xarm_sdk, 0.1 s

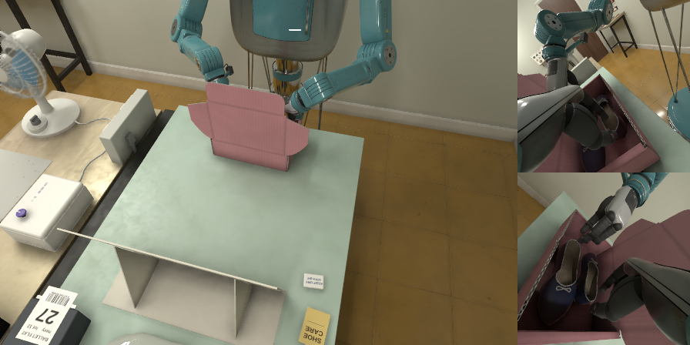R 485 -58 75, 23 -5 -97, 47 88 7, 14, tips 15 26 125, 15 68 125, 7 44 72. L 424 72 73, -8 -5 -100, 0 100 -5, 14, tips 15 -26 124, 16 -67 125, 6 -43 74. Base. Camera 1227 261 850, -60 -20 -78, -28 96 -3
right.set_servo_cartesian([484.8, -57.6, 74.5, 176.0, 12.9, 151.3])
right.set_gripper_position(128)
right.move_thumb(15.0, 26.5, 124.5)
right.move_index(15.2, 67.6, 125.3)
right.move_middle(6.5, 44.2, 72.1)
left.set_servo_cartesian([424.2, 71.7, 73.3, -176.9, -4.6, 179.7])
left.set_gripper_position(124)
left.move_thumb(15.3, -26.1, 124.1)
left.move_index(15.7, -66.9, 125.2)
left.move_middle(6.4, -43.3, 74.1)
base.move(0.0, 0.0, 0.0)

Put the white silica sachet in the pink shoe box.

right.set_servo_cartesian([481.3, -59.0, 103.0, 176.1, 12.8, 151.3])
right.set_gripper_position(149)
right.move_thumb(14.8, 24.6, 124.6)
right.move_index(15.0, 69.3, 125.5)
right.move_middle(6.5, 44.3, 73.4)
left.set_servo_cartesian([420.7, 73.7, 101.2, -176.9, -4.8, 179.7])
left.set_gripper_position(149)
left.move_thumb(15.4, -23.9, 124.0)
left.move_index(15.6, -68.9, 125.2)
left.move_middle(6.3, -43.4, 74.4)
